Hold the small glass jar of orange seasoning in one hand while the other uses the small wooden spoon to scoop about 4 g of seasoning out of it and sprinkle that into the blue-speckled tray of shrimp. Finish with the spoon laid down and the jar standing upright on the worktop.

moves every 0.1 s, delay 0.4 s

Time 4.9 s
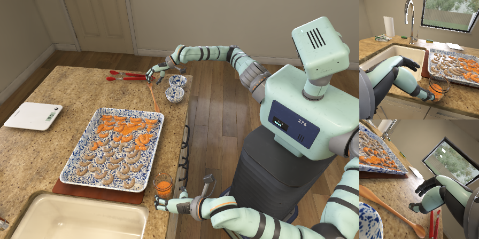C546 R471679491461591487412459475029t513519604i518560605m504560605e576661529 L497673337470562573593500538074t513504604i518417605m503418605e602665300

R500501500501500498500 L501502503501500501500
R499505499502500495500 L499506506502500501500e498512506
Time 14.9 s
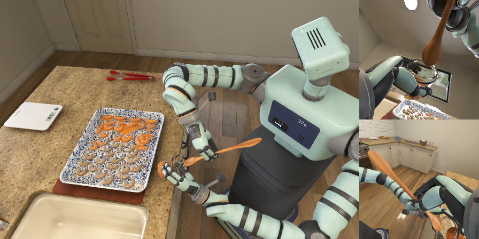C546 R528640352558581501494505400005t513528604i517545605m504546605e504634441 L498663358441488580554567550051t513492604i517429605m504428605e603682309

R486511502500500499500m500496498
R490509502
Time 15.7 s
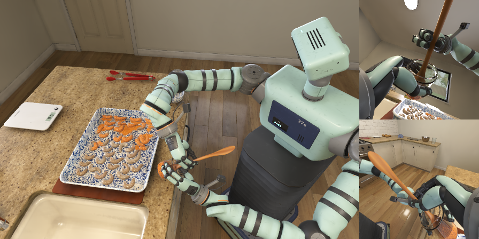C546 R515651353560580503497507400005t513527604i517545605m504545605e503640442 L498664357441488580554567550051t513492604i517429605m504428605e603682309

R506504499502500515500
R507504500502500515500
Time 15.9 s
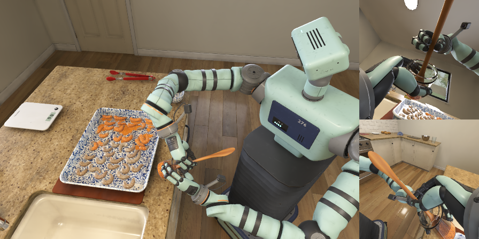C546 R515652353555583504496507400005t513527604i517545605m504545605e503640443 L498664358441488580554567550051t513492604i517429605m504428605e603682309

R508502500502500514500
R511501499502500512500
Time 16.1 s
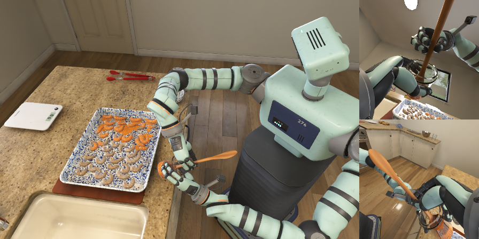C546 R516653353546589506496509400005t513527604i517545605m504545605e503638443 L498663358441488580554567550051t513492604i517429605m504428605e603682309

R516497498501500510500
R520493497501500508500 Lt501471494m500511498
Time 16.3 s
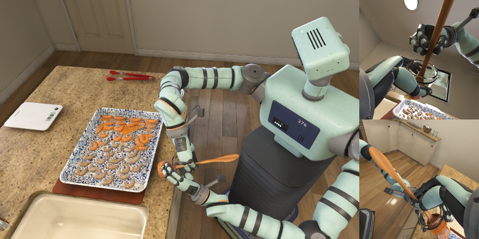C546 R516655353535593507495510401005t513527604i517545605m504545605e504636442 L498663357441488580554567550051t513492604i517429605m504428605e603682309

R522491497501500506500
R523492497501500506500
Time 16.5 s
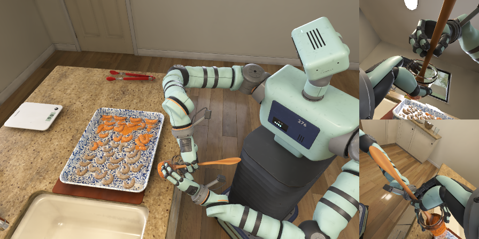C546 R518656353523597509493511401005t513527604i517545605m504545605e504633442 L498663358441488580554567550051t513492604i517429605m504428605e603682309

R525492497501500507500
R525493497501500508500
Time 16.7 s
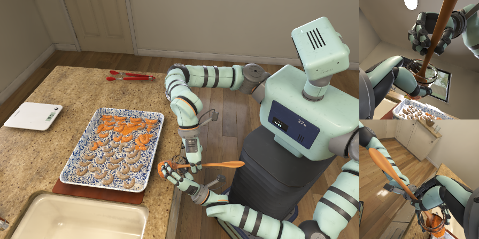C546 R520656353518598510492511401005t513527604i517545605m504545605e504632441 L498663358441488580554567550051t513492604i517429605m504428605e603682309

R520495498501500508500
R515495498501500505500
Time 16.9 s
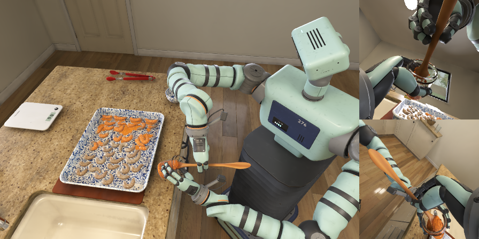C546 R525654352513599510492512401005t513527604i517545605m504545605e505629439 L498663357441488580554567550051t513492604i517429605m503428605e603682309

hold
R503498501500500501500
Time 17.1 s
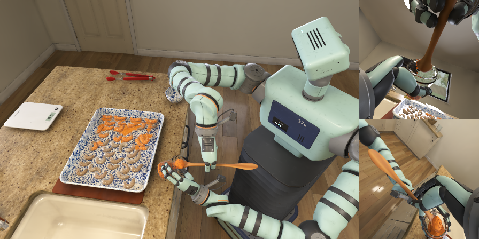C546 R529653351508599511491512401005t513527604i517545605m504545605e506626437 L498664357441488580554567550051t512492604i517429605m503428605e603682309

R501499501
hold
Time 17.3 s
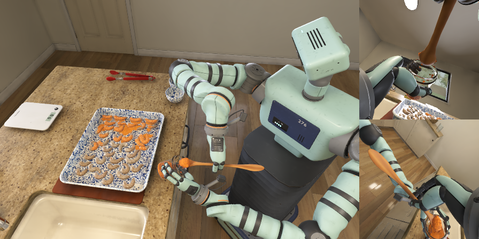C546 R534652350500599512490512401005t513527604i517545605m504545605e507622434 L498663357441488580554567550051t512492604i517429605m503428605e603682309

hold
hold
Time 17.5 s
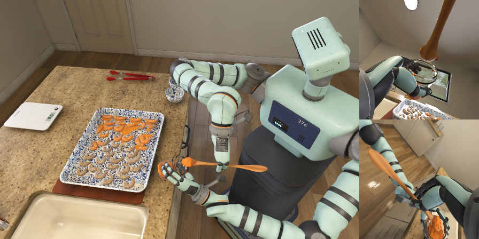C546 R535652350500599513490513401005t513527604i517545605m504545605e508622433 L498663357441488580554567550051t512492604i517429605m503428605e603682309

hold
hold
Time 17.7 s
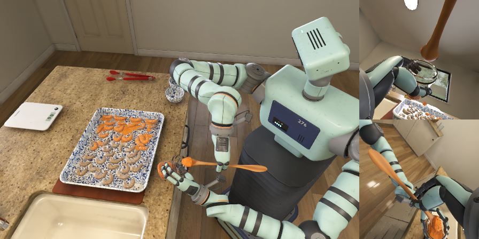C546 R535652350499599512490512401005t513527604i517545605m504545605e508622433 L498664357441488580554567550051t512492604i517429605m503428605e603682309

hold
hold
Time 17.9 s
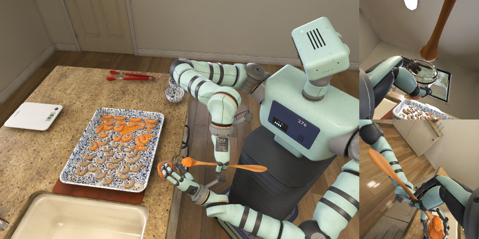C546 R535652350499599512490512401005t513527604i517545605m504545605e508622433 L498663357441488580554567550051t512492604i517429605m503428605e603682309

hold
hold
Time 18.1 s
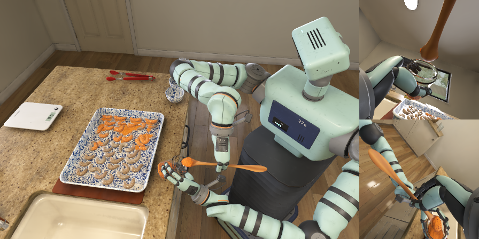C546 R535652350499599512490512401005t513527604i517545605m504545605e508622433 L498663357441488580554567550051t512492604i517429605m503428605e603682309

hold
hold
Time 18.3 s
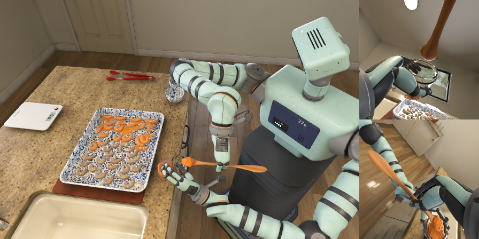C546 R535652350499599512490512401005t513527604i517545605m504545605e508622433 L498663357441488580554567550051t512492604i517429605m503428605e603682309

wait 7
R504498500 L498498497500500498500
R508498500 L495498491499500495500
R512498499 L496498483498501491500
R515499498 L501499475497502487500
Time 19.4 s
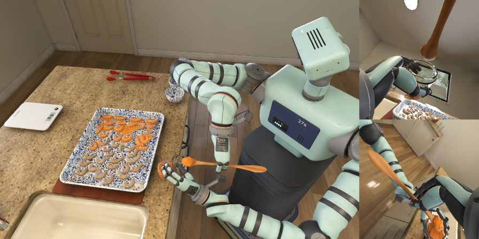C546 R535652350499599512490512401005t513527604i517545605m504545605e508622433 L498663357441488580554567550051t512492604i517429605m503428605e603682309

R512500498 L511499469497501484500
R505502499500502500500 L521499466497501483500
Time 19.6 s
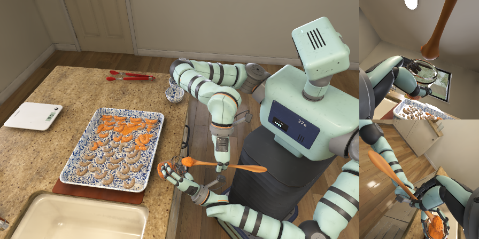C546 R536652350499599512490512401005t513527604i517545605m504545605e508621433 L497664356441490580556566550051t512492604i517429605m503428605e603680308

R490505500500504500500 L526499466497502483500
R475508502500506500500 L526499466497502484500
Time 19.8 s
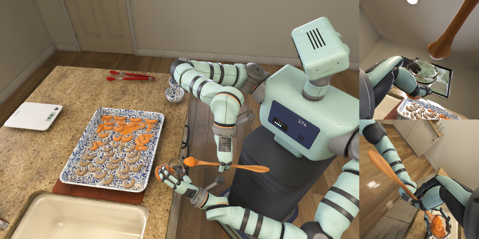C546 R538652350499599512490512401005t513527604i517545605m504545605e508621432 L496664353441494580560563549051t512492604i517429605m503428605e603678306

R465510503500507500500 L526499467496502484500
R460511503499508500500 L526499467496502483500
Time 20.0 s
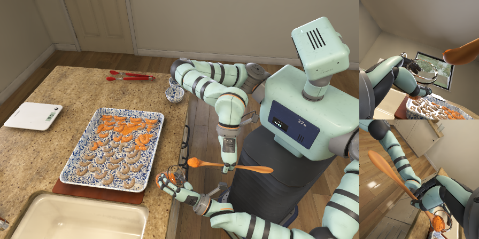C546 R540652349499599512490512401005t513527604i517545605m504545605e509620431 L497664346441503581568557547051t512492604i517429605m503428605e607674300

R460511504499508500500 L526499466497502483500
R461511504500508500500 L526499467497502484500
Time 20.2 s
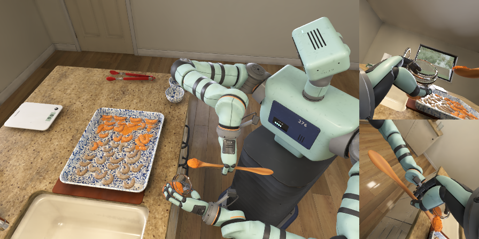C546 R539653349499599513487512402005t513527604i517545605m504545605e508621432 L503665339443512582575548545051t512492604i517429605m503428605e614667292

R460511503500508501500 L523498472497501486500t503469493i500520497m500513498
R460511503500508501500 L517498478497501489500
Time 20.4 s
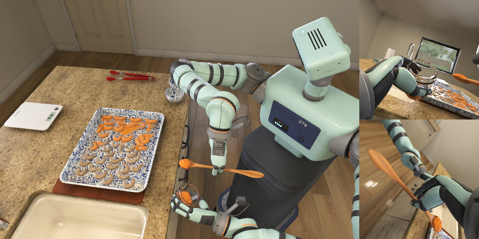C546 R529657350501599513480512403005t513527604i517545605m504545605e506625436 L510666329447523582582537543051t512492604i517429605m503428605e623650285

R461512503499508500500 L510498488498501493500
R461512503499507500500 L504498496
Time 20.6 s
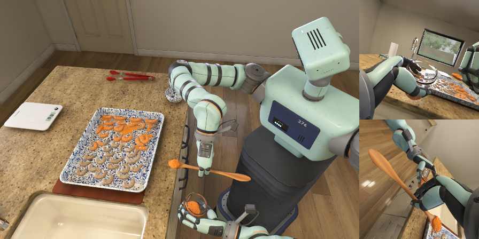C546 R522659350502599512476512404005t513527604i517545605m504545605e506626437 L514666323451529582586530541051t512492604i517429605m503428605e625643284

R460511504500507501500
R460510503500508501500 L501498501
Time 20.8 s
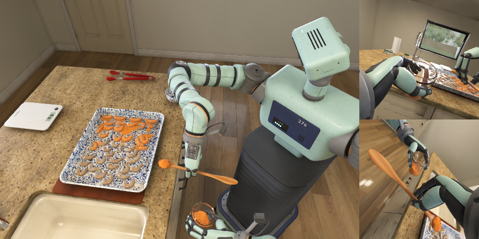C546 R510662351502599512469512406005t513527604i517545605m504545605e505630440 L520667315455537581589520541051t512492604i517429605m503428605e629628284

R461510503499508500500
R462511503499508501500
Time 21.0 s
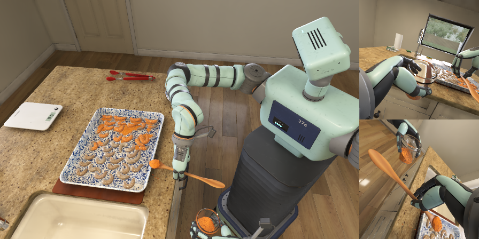C546 R504665351503599512464512407005t513527604i517545605m504545605e504631440 L522667313457539581590517540051t512492604i517429605m503428605e629626285

R462511503500508501500
R462510503499508500500
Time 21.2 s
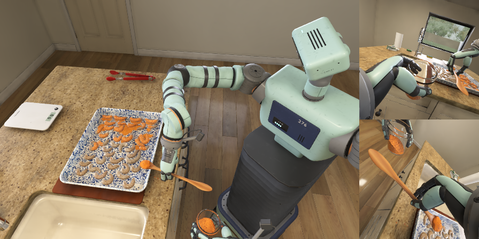C546 R495667351504599511460512409005t513527604i517545605m504545605e504634441 L522667313457539581590516540051t512492604i518429605m503428605e629626285

R469506502497507499500
R479501502494506497500
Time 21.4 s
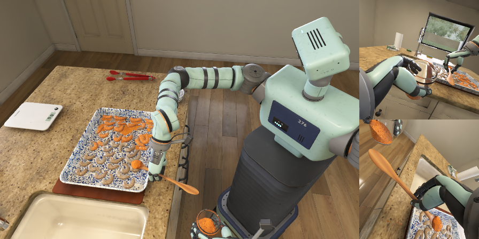C546 R486670352505599511454512412005t513527604i517545605m504545605e504636440 L522667313457539581590516540051t512492604i518429605m503428605e629626285

R491495502490505495500
R500490503487503493500
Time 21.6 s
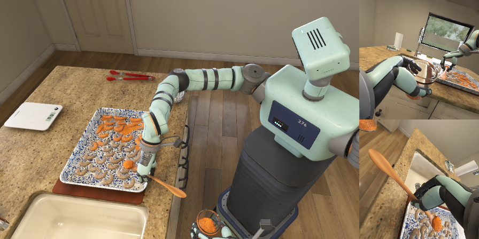C546 R475674353506599511448512416005t513527604i517545605m504545605e504639438 L522667313457539581590516540051t512492604i518429605m503428605e629626285

R501487507485503491500
R499487511485503490500
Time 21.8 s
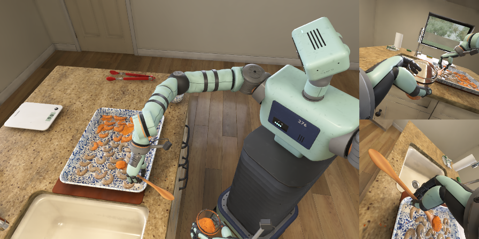C546 R468675353508599507443511418005t513527604i517545605m504545605e504640438 L522667313457539581590516540051t512492604i518429605m503428605e629626285

R496487516485502490500
R494487519484502490500
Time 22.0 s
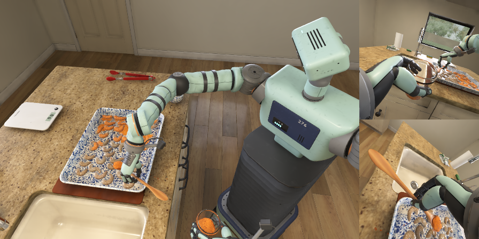C546 R467675353512599501442508419005t513527604i517545605m504545605e504641439 L522667313457539581590516540051t512492604i518429605m503428605e629626285

R497488516484503490500
R501489511485503490500
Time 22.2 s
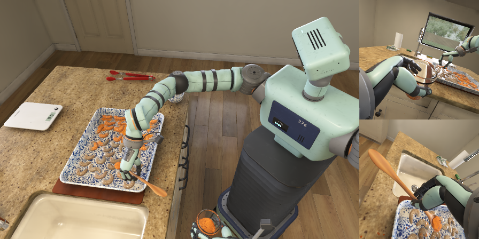C546 R467671354520597487440502420005t513527604i517545605m504545605e503643446 L522667313457539581590516539051t512492604i518429605m503428605e629626285

R504490507485503491500
R505490505485503491500
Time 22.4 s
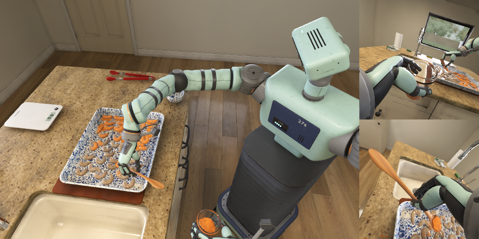C546 R466669357527593476438497421005t513527604i517545605m504545605e503645452 L522667313457539581590516539051t512492604i518429605m503428605e629626285

R501491510487503490500
R496492515488504490500
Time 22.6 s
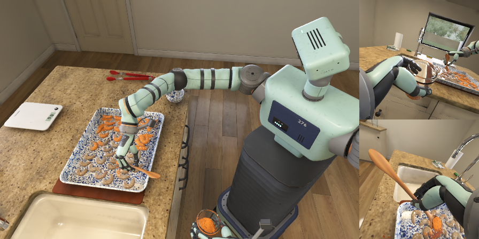C546 R465667359532589467437494423005t513527604i517545605m504545605e503646454 L522667313457539581590516539051t512492604i518429605m503428605e629626285

R494493518488504491500
R495493517489504491500
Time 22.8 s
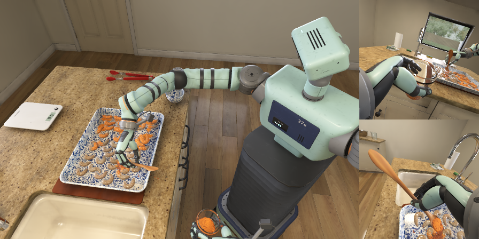C546 R466664361538580454434489426005t513527604i517545605m504545605e504650460 L522667313457539581590516539051t512492604i518429605m503428605e629626285

R500494511490505491500
R504494505489505491500
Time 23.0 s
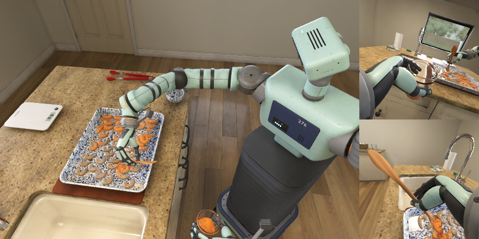C546 R466663362542574447432487428005t513527604i517545605m504545605e504651462 L522667313457539581590516539051t512492604i518429605m503428605e629626285

R505494504489505491500
R503495507490505491500
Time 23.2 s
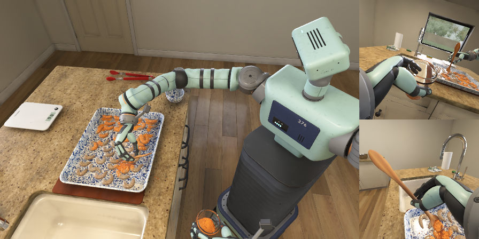C546 R465661366545566440428486432005t513527604i517545605m504545605e505653466 L522667313457539581590516539051t512492604i518429605m503428605e629626285

R499496512490504492500
R497497515490504493500
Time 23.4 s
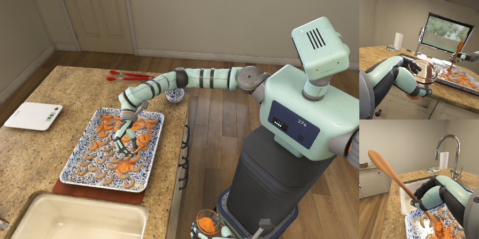C546 R464660368547558433425486435005t513527604i517545605m504545605e506655469 L522667313457540581590516539051t512492604i518429605m503428605e629626285

R497498513493503494500
R499498508496502496500
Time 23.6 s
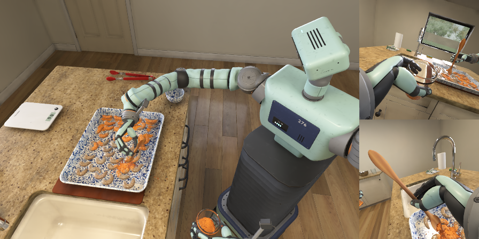C546 R465658369548547425421486441005t513527604i517545605m504545605e508659473 L522667313457539581590516539051t512492604i518429605m503428605e629626285

R500498503
R501498501499500500500
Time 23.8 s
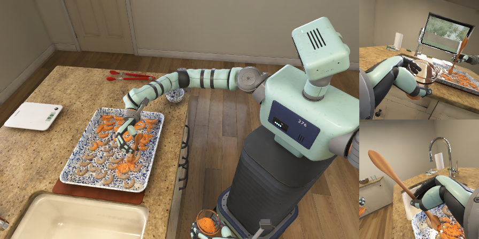C546 R465658371548540422419486443005t513527604i517545605m504545605e508660474 L522667313457539581590516539051t512492604i518429605m503428605e629626285

hold
hold
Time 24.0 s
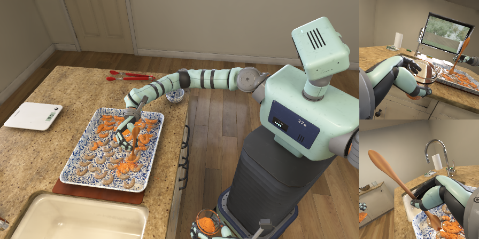C546 R463657374547532418416488447005t513527604i517545605m504545605e510663477 L522667313457540581590516539051t512492604i518429605m503428605e629626285

hold
hold
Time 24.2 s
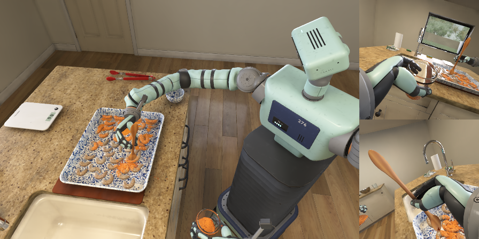C546 R463657375547531417416488447005t513527604i517545605m504545605e510663477 L522667313457540581590516539051t512492604i518429605m503428605e629626285

L502498501
hold
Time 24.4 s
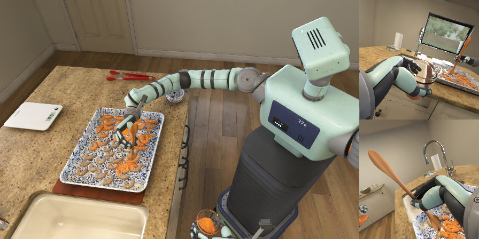C546 R463657375547531417416487447005t513527604i517545605m504545605e510663477 L522667313457539581590516539051t512492604i518429605m503428605e629626285

hold
R502498507502500501500 L499499504500500499500
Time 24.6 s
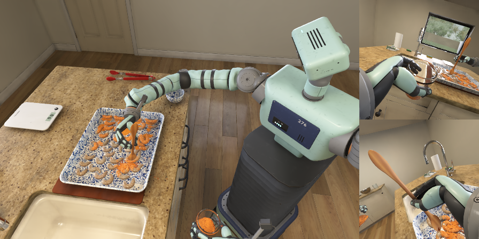C546 R463657375547531417416487447005t513527604i517545605m504545605e510663477 L522667313457540581590516539051t512492604i518429605m503428605e629626285

R503497517505501502500 L497499507
R503496531510503503500e507476526 L494499512499501499500
R504495543513503504500e511469532 L491500516499501498500
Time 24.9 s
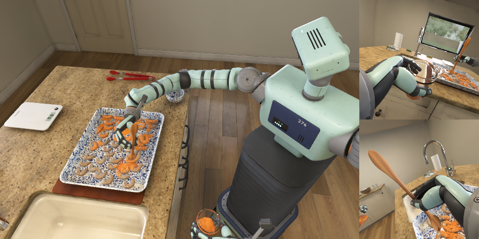C546 R463657375547531417416487447005t513527604i517545605m504545605e510663477 L522667313457540581590516540051t512492604i518429605m503428605e629626285

R504495549515503505500e516466533 L488501518500500498500
R504495551516504506500 L487501519500500498500
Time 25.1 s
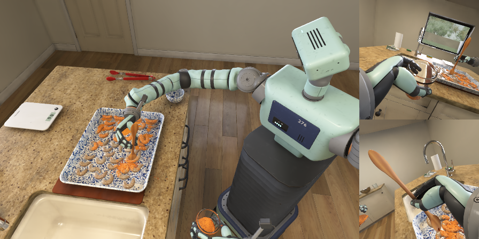C546 R463657376547532418416488447005t513527604i517545605m504545605e510663478 L521667314458540581591515540051t512492604i518429605m503428605e628626285

R504495552517504506500 L488501518499500498500
R504495550516503505500 L489501517499500498500
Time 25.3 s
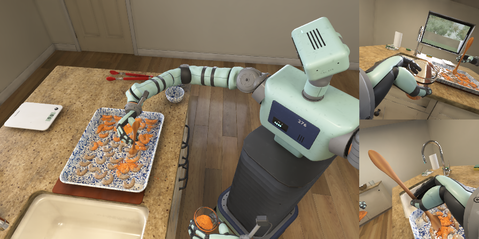C546 R463657382544539419415489448005t513527604i517545605m504545605e512658484 L520667316459540582591515539051t512492604i518429605m503428605e627626286

R504496537512502504500 L492500513500500498500
R503497524508501503500 L495499508
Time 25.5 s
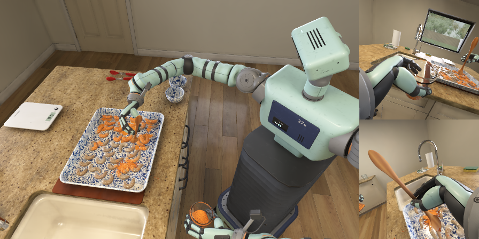C546 R464657393541549423414492450005t513527604i517545605m504545605e516650492 L517668320460541582591513539051t512492604i518429605m503428605e623626287

R503497519506501502500 L497499505
R503497519506501502500 L497499506500500499500
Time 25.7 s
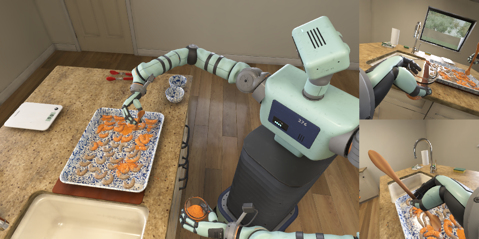C546 R464656407534562430412495452005t513527604i517545605m504545605e524636501 L513669325461543581592512538051t512492604i518429605m503428605e618626289

R505498515506500502500e508484500 L497499506
R506498517507500502500e505510507 L497499507
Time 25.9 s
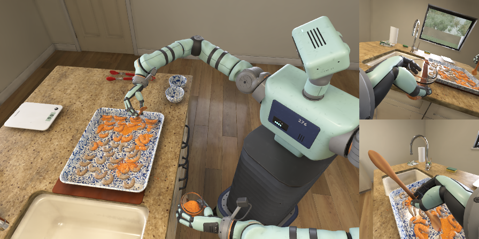C546 R464656414532568434412496453005t513527604i517545605m504545605e527631503 L511669327461543581592510538051t512492604i518429605m503428605e616626290

R505498532510502503500e508530518 L494500512499500499500
R504499547513504505500 L489500517499500498500
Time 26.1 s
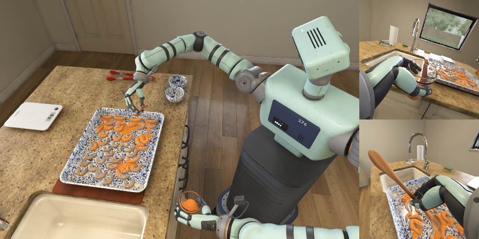C546 R464656418530572437411497454005t513527604i517545605m504545605e530625504 L510669329462543582592510538051t512492604i518429605m503428605e615626290

R505503552515505506500 L488500519499500498500
R505509550516504506500 L488501519499500498500
